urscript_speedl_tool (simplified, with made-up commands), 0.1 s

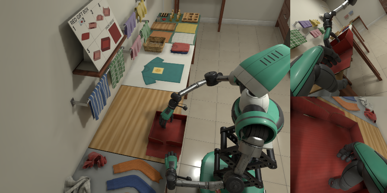R 98 1285 1063, 1 100 1, -72 2 -69, 60, tips 15 9 124, 21 84 125, 4 85 125, -12 85 122, -27 87 109. L 113 1296 762, 6 82 57, -8 57 -82, 48, tips 15 -16 124, 21 -78 125, 4 -79 125, -12 -78 122, -27 -81 109. Base. Camera 1303, -4 68 73, 100 6 0

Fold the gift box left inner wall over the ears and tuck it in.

right: speedl(in_tool([-0.002, 0.004, 0.009, 0.00, 0.00, 0.00]), a=5)
right: rq_move(93)
right: set_thumb([0.000, 0.000, 0.000])
right: set_index([0.000, 0.000, 0.000])
right: set_middle([0.000, 0.000, 0.000])
right: set_ring([0.000, 0.000, 0.000])
right: set_little([0.000, 0.000, 0.000])
left: speedl(in_tool([0.000, 0.000, 0.000, 0.00, 0.00, 0.00]), a=5)
left: rq_move(128)
left: set_thumb([0.000, 0.000, 0.000])
left: set_index([0.000, 0.000, 0.000])
left: set_middle([0.000, 0.000, 0.000])
left: set_ring([0.000, 0.000, 0.000])
left: set_little([0.000, 0.000, 0.000])
set_base([0.000, 0.000, 0.00])
